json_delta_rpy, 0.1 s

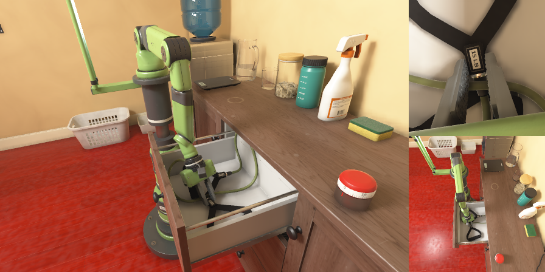R 425 70 13, 47 17 -87, 26 -96 -4, 22. Camera 931 -105 578, -83 27 -49, 34 94 -6

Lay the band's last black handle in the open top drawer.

{"arm": {"grip": 0.07}}
